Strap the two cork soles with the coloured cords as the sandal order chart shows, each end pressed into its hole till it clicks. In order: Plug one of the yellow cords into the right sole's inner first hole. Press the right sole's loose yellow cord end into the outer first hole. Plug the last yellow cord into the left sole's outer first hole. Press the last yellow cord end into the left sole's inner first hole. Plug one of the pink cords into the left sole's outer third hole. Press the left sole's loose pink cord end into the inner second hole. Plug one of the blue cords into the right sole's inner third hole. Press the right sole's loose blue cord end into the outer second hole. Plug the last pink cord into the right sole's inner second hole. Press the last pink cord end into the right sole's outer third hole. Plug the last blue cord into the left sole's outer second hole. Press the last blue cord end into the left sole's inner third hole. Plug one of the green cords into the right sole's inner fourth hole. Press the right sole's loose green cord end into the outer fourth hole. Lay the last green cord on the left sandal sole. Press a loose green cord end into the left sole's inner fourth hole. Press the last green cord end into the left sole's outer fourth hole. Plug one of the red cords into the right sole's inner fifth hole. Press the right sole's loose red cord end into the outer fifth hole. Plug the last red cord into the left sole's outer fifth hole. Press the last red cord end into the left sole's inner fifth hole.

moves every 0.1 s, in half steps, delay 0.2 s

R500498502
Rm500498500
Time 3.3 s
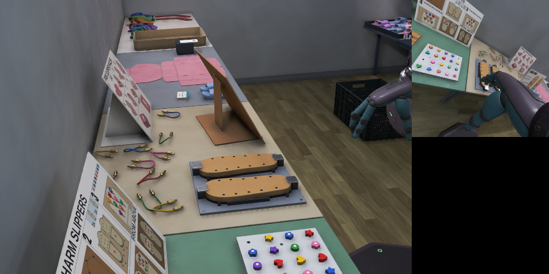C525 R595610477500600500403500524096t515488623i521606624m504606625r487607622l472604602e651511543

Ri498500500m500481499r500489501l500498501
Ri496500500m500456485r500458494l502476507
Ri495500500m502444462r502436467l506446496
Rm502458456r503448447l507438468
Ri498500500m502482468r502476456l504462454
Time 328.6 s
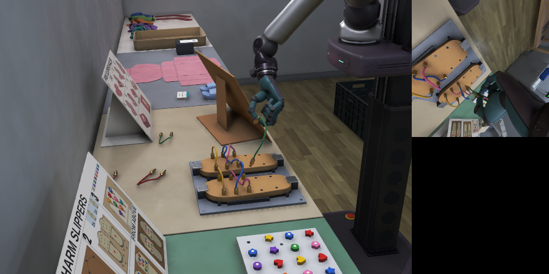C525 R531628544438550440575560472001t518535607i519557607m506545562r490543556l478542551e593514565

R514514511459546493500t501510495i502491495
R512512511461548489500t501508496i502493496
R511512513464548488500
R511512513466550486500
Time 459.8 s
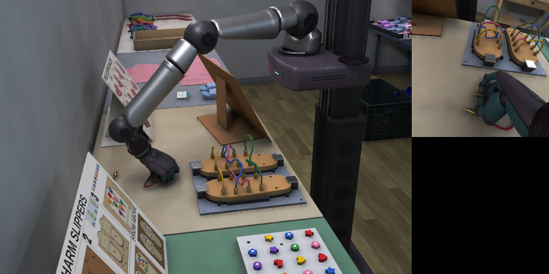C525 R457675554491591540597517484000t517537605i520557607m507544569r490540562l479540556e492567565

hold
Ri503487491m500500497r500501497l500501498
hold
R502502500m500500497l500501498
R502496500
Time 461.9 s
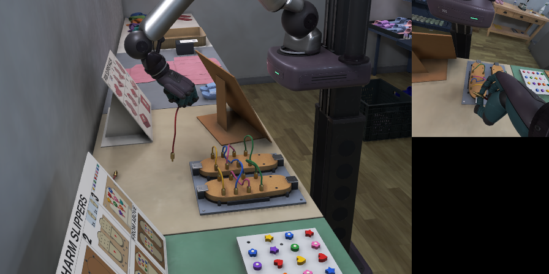C525 R477615559494593537597514479000t518537605i519557607m507545563r489543555l478542550e511507575

R624396505505496503500e616418531
R635412509505496503500e621428537
R619438511e599446534
R576464510
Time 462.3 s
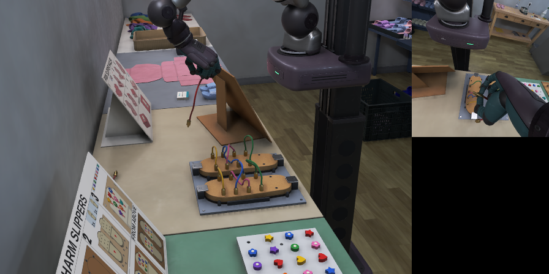C525 R498593559491592538597516482000t518537605i520557607m507545563r489543555l478542550e535488582

R534486506
hold
Rt502510496i502487492
Rt501505499i501491495
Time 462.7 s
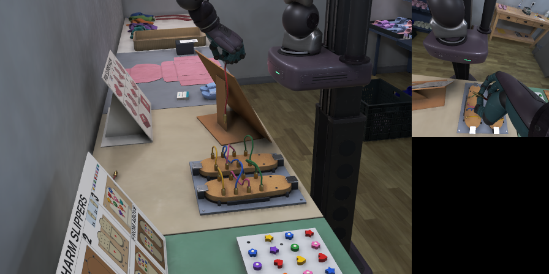C525 R510587560490591539597517483000t518537605i520557607m507545563r489543555l478542550e542484586

Ri501492495
hold
hold
B495499500
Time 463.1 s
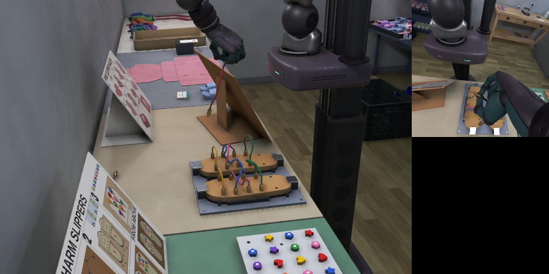C525 R510587560491591539597517483000t518536606i519557608m507545563r489543555l478542550e542484585

B485496499
B472492499
B460489499
B450486499
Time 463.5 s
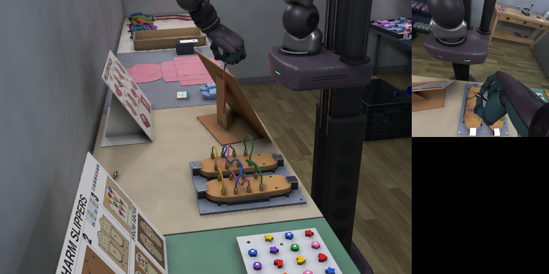C525 R513587561491591540597517483000t518536607i518557608m507545563r489543555l478542550e548484588

B442484498
B438483498
B437483498
B439483498
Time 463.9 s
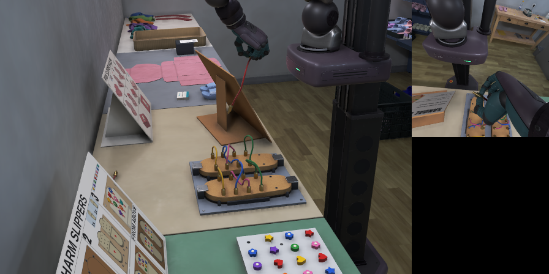C525 R531587569491591539597517483000t518536607i518557608m507545563r489543555l478542550e564484595

B444485498
B451487498
B460489499
B470492499
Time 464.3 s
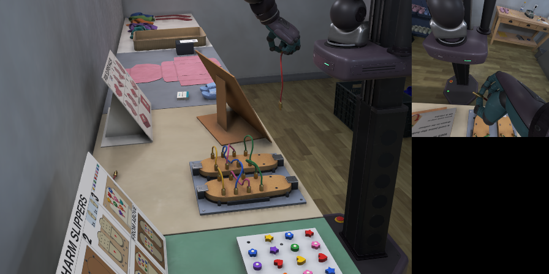C525 R558587581491591539597517482000t518536607i518557608m507545563r489543555l478542550e592484607

B483495500
hold
hold
hold
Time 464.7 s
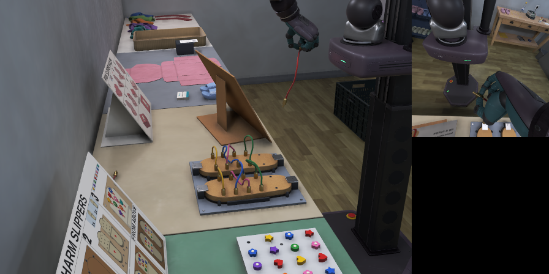C525 R569586586491591539597517482000t518536607i518557608m507545563r489543555l478542550e601484611

hold
hold
hold
hold
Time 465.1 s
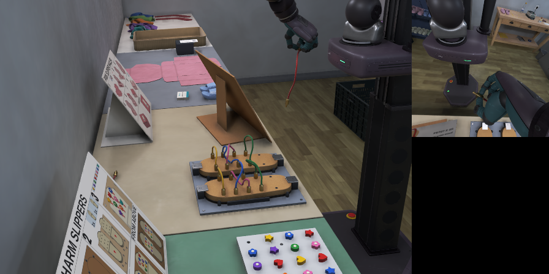C525 R568587585491591540597517482000t518536607i518557608m507545563r489543555l478542550e600484611

hold
hold
hold
hold
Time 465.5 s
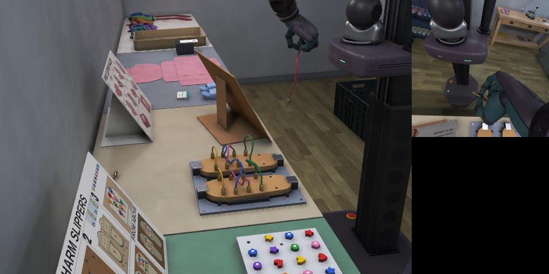C525 R568587586491591540597517482000t518536607i518557608m507545563r489543555l478542550e600484611

hold
hold
hold
R500498500499502504500
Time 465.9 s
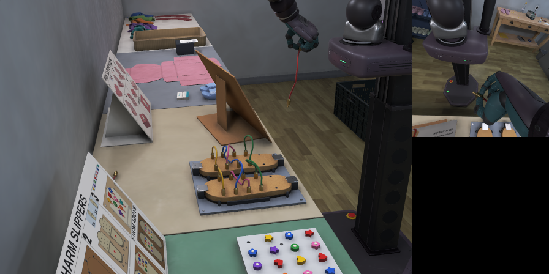C525 R568587586491591540597517482000t518536607i518557608m507545563r489543555l478542550e600484611

R493488484493512521500
R487480468487524540500
R481482457482534555500
R479490456477538558500t500507497i502491493
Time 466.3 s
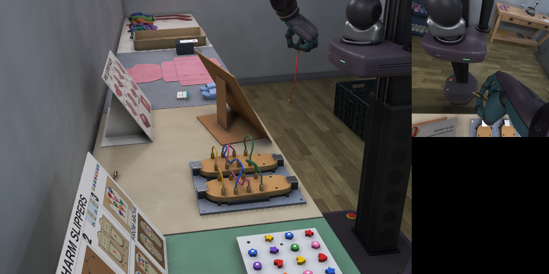C525 R566586583485591538594526476000t518536607i518557608m507545563r489543555l478542550e604483612

R476502460473542558500t500509496i502489492
R476512462469544555500t501510495i503488491
R475520466466546552500t501512494i503487490
R477526466462546549500t501514493i503485489
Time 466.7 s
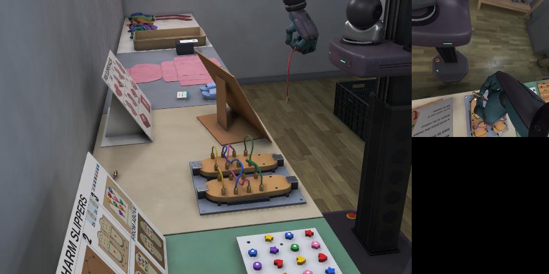C525 R561585576463587532572549451000t518536606i519557607m507545563r489543555l478542550e614479618

R477532466459548544500t502515493i504484488
R477540466458548540500t501515493
R477548466457548536500
R476554468456548533500
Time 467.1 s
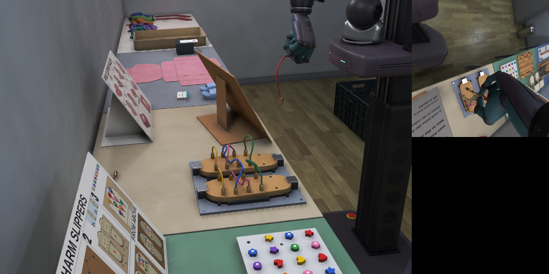C525 R557590569448582526541550424000t518537606i519557607m507545563r489543555l478542550e620478621

R478560469457546529500
R483566467457542525500
R487574466458538522500e452526412
R490582469461536520500e438536400
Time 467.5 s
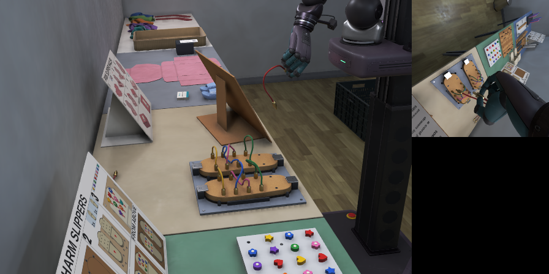C525 R552598564442578523513536408000t518537606i519557607m507545563r489543555l478542550e618479618

R495592474463534518500
R505600477467530517500
R517604479470526514500
R526600485475522511500
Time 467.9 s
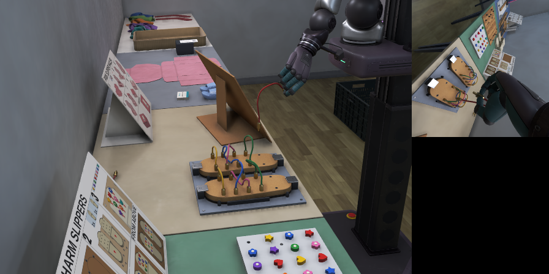C525 R551612558438576518490515402000t518537606i519557607m507545563r489543555l478542550e609484602

R524572493484514509500
Rt501512495i503485489
Rt501509496i503487490
Rt500505499i502490493
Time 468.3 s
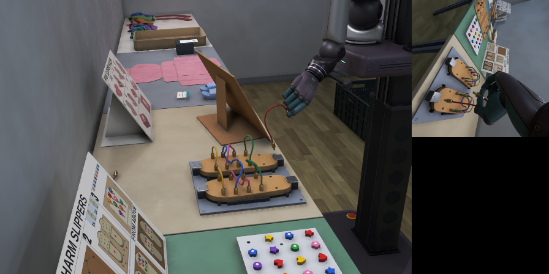C525 R554627555435574515478501403000t518537606i519557607m507545563r489543555l478542550e597498582

Rt500504499i501491494
hold
Rt501506498
hold
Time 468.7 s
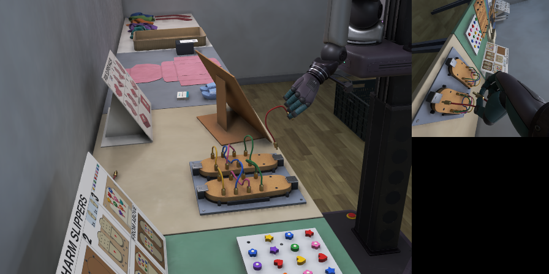C525 R554628555435574515477500403000t517535607i519557607m507545563r489543555l478542550e596500580

R500498500
hold
hold
hold
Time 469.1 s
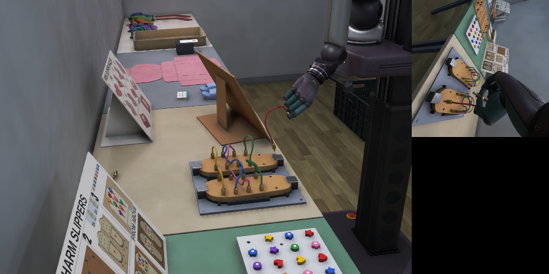C525 R554628554434574515477500403001t518535607i519557607m507545563r489543555l478542550e596500580

hold
hold
hold
hold
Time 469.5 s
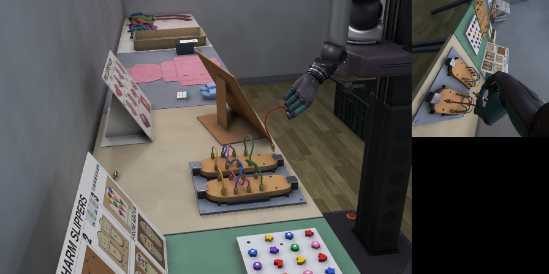C525 R554628554434574515477500403001t518535607i519557607m507545563r489543555l478542550e596500580

hold
hold
hold
R500500502500502500500
R489506506500510502500
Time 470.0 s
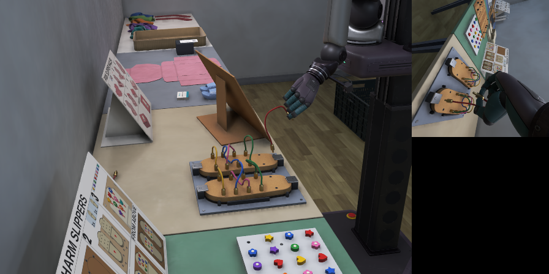C525 R554628554435574515477500403001t518535607i519557607m507545563r489543555l478542550e596500580

R477512509501518504500
R469518512501526504500
R467524509501528506500
R474532508503524507500
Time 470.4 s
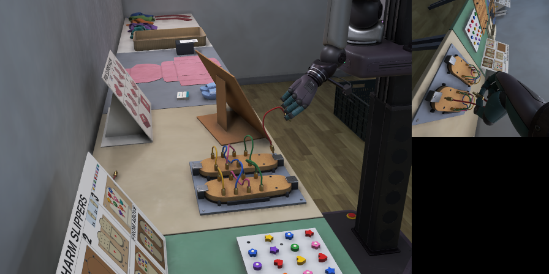C525 R551629555435573520471500404001t518535607i519556607m507545563r489543555l478542550e596501579

R480538506503518507500
R487548503504514509500
R491556502506512511500
R490566500509510516500
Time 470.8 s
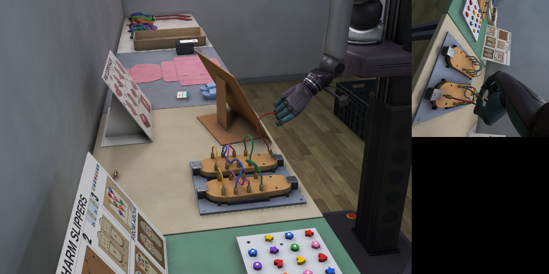C525 R546636557436570530458500409001t518535607i519556607m507545563r489543555l478542550e594509570

R484570498510508521500
R476574497510504521500
R467574499508502518500
R463566500506500511500
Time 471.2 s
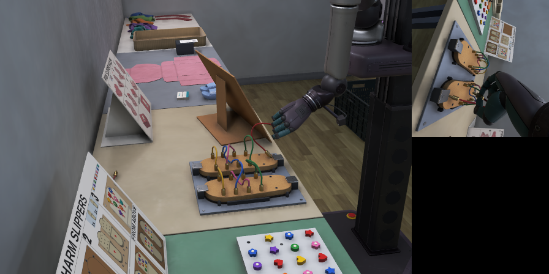C525 R543647556431562537453500412001t518535607i519556607m507545563r489543555l478542550e594525559

R460556503
R462540504
R468526505
R481512504
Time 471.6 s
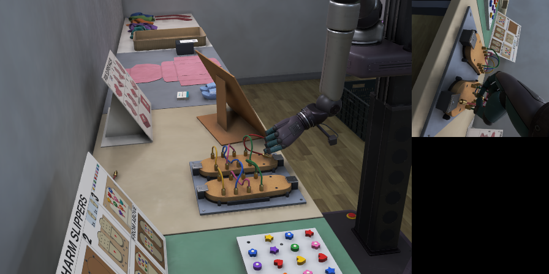C525 R537657556428557539453500412001t518535607i519556607m507545563r489543555l478542550e592536555

hold
R500500502
hold
hold
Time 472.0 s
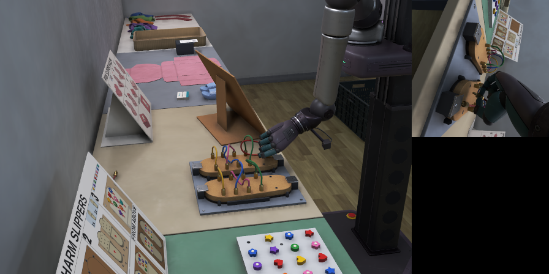C525 R534659557428557539453500412001t518535607i519556607m507545563r489543555l478542550e589539555

hold
hold
hold
hold
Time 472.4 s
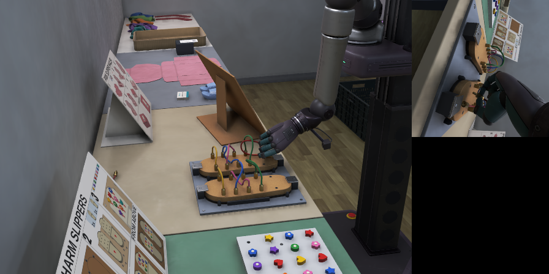C525 R534659557428557539453500412001t518535607i519556607m507545563r489543555l478542550e589539555

R501502494507500514500
R502504484515500526500
R505508477521500535500
R505510477523500536500
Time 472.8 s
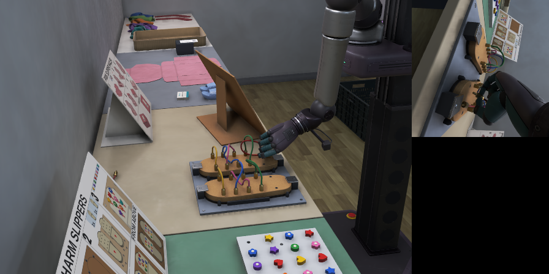C525 R534660556424552540453500412001t518535607i519556607m507545563r489543555l478542550e591543553

R505512485517500526500
R503510495
R502508500
R502506502t500507497i502492494
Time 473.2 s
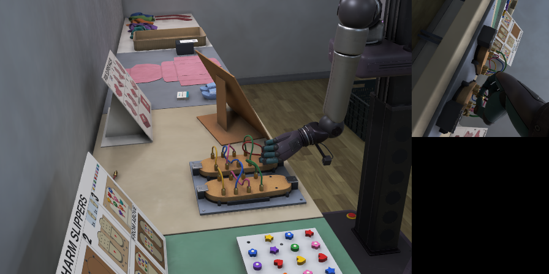C525 R534661552418535545453502412001t518535607i519556607m507545563r489543555l478542550e597551548

R502506502
R504504501
hold
R506502501t500508497
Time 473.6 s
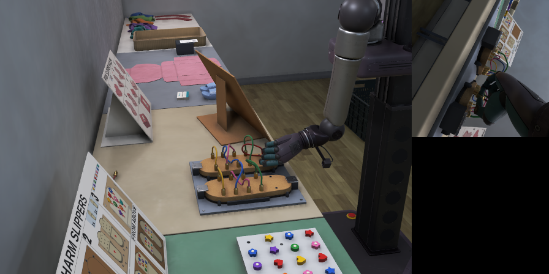C525 R534662552417534545453502412001t517535607i519557607m507545563r489543555l478542550e598553548

Rt501510496i502490493
R506502501t501511495i502488492
R506502501t502513493i502487490
R508502502t502513493i501485489
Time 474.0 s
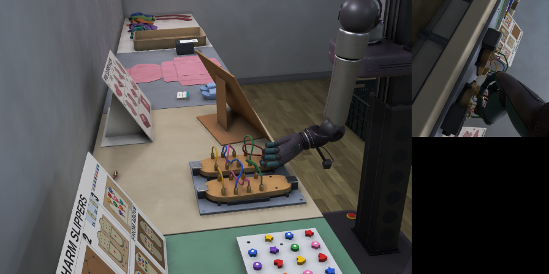C525 R534662552417534545453502412000t517536607i521557607m507545563r489543555l478542550e598554548

R508502502t503515492i503484488
R506502499i504484488
R504502501
R501504504
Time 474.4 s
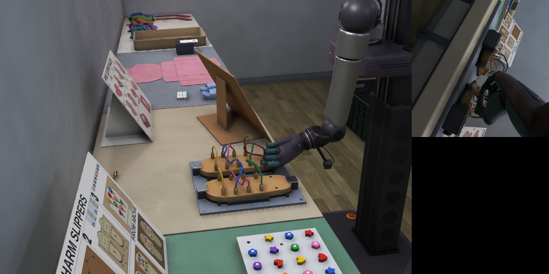C525 R535663552417534545453502412000t517536607i518557607m507545563r489543555l478542550e598554547

R503504505
R503506505
R505504503
hold
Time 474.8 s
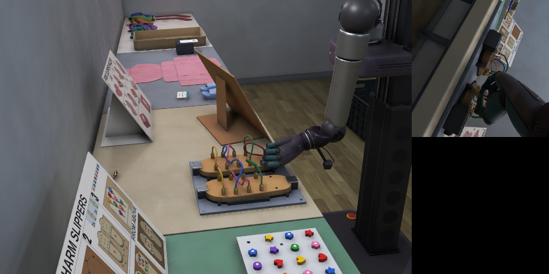C525 R535663552417534545453502412000t517536606i518557607m507545563r489543555l478542550e598554547

hold
R503502503t503517491i504482486
R503504503t503517490
hold
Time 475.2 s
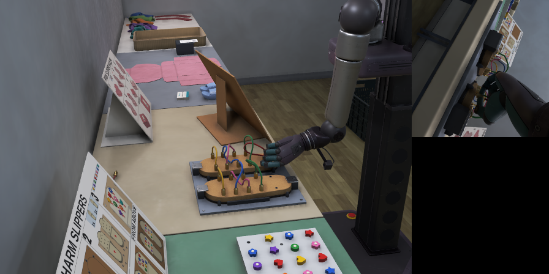C525 R535663552417534545453502412000t517536606i518557607m507545563r489543555l478542550e598555547

R505506503i504481485
hold
R503506503
R505508505
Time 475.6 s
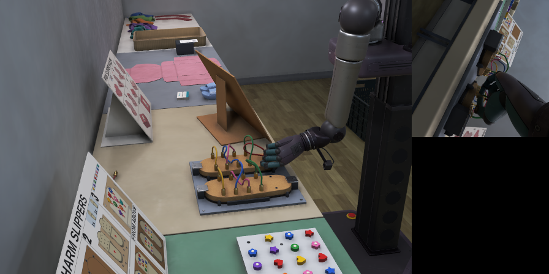C525 R535663552417534545453502412000t517537606i519557607m507545563r489543555l478542550e598555547

hold
R503504505
R502500502t503513493i503485489
Rt501505498i501494497
R502496502t500499500i500501500
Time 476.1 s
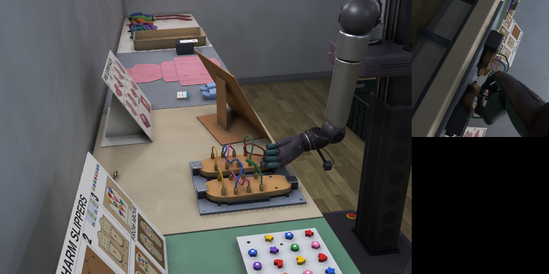C525 R535664552417534545453501412000t516537606i519557607m507545563r489543555l478542550e598555547

R497490503t500497500i500503500
R493482503t500496501i499504500
R493474503
R495474503t500498500i500501500
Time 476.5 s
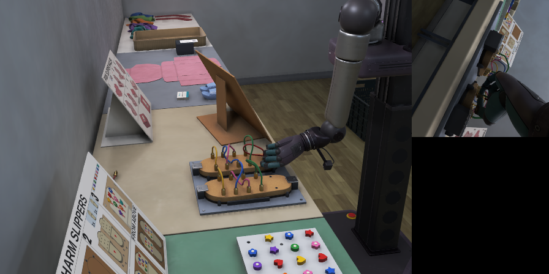C525 R535663552417534545453502412003t516535606i519559608m507545563r489543555l478542550e598554548

R500480502t500500499i500501500m500499503r500499502l500499501
Rt501500499m500499507r501497504l501497503
Rt501499500m500499509r500498504l501498504
Rt501505500i500495500m499500509r500498509l501498508
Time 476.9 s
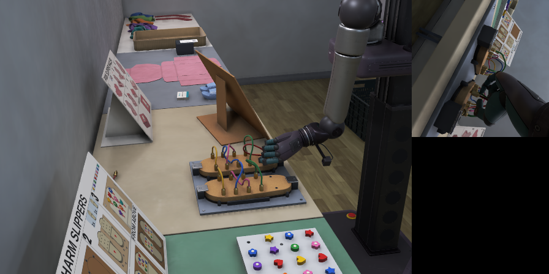C525 R534660552417534545453502412006t516532607i518561608m507545563r490543556l478542551e598551548

Rt501505500
hold
Ri501495500m500500501
Ri501495500
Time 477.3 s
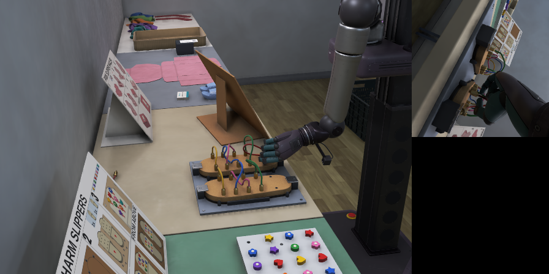C525 R534659552417534545453502412000t517536606i518559608m506543574r490540565l479539558e598550548

Rt500501500i501495500
Rt500502500i501495499
Rt500504500i500495499
Ri500494498
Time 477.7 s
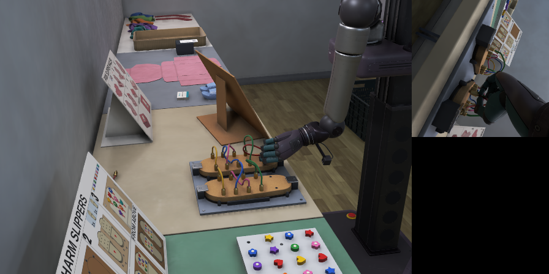C525 R534659552417534545453502412000t518537607i519554609m506543574r490540566l479539560e598550548

Rt500503498i500496497
Rt502511493i503489492m500500497r500501498l500501498
Rt502516490i503485489r500500497l501500497
Rt501511494i502489493m500500497l501501497
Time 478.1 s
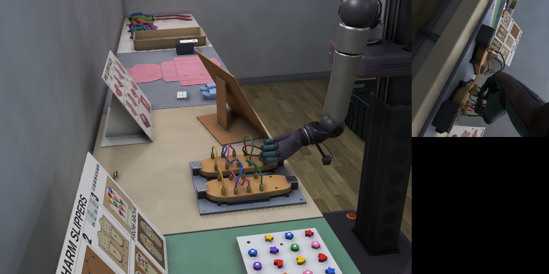C525 R534659552417534545453502412000t517537607i519553609m506543574r490540566l479539560e598550548

R502502502t501510495i502490494m500500497r500500497l501501497
R502504502m500500497r500500497
R503506503t502512493i502488492m500500497l500500498
R503506503t502514492i502486491m500500497r500500497l500500498
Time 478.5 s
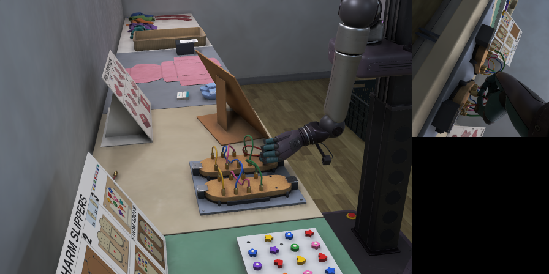C525 R534659552417534545453502412000t518538606i520552608m506543570r490540562l479540556e598551548

R503508503t502516491i503485490m500500497l500500498
R505510503t503517489i504483488m500500497r500501497l500501498
R505512503t503518488i504482487m500500497l500501498
R505512503t503518488i504482487r500501498
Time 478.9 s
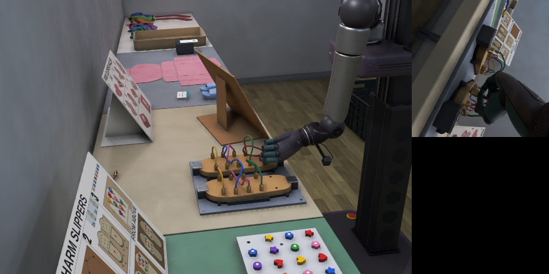C525 R534659552417534545453502412000t517540606i519551608m506543566r490540559l479540553e598551548

R505514503m500501498r500501498l500501499
R505516505l500501499
Rm500501499r500501499
Rr500502499
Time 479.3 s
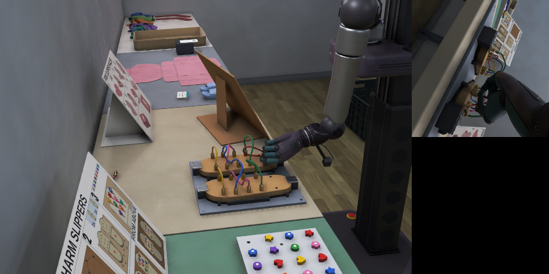C525 R534661552417534545453502412000t517540605i519551607m506544563r490542557l478542551e598552548

hold
hold
hold
hold
